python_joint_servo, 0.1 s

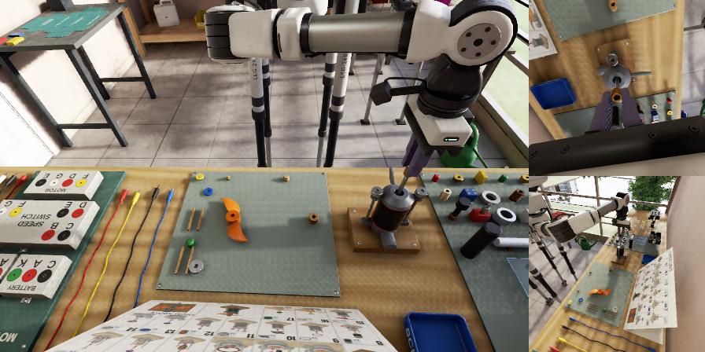R joints 29 107 -81 95 -72 97 -21, 717 187 223, 0 0 -100, -100 0 0, 15. Torso joints 605. Base. Camera 1071 -28 582, -67 -9 -74, -7 100 -6
arm.servo_j([0.499, 1.869, -1.412, 1.659, -1.260, 1.693, -0.373])
arm.gripper.move(0.015)
torso.move(0.605)
base.move(0.000, 0.000, 0.000)

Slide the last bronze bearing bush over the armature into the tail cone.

arm.servo_j([0.504, 1.843, -1.440, 1.684, -1.287, 1.663, -0.364])
arm.gripper.move(0.010)
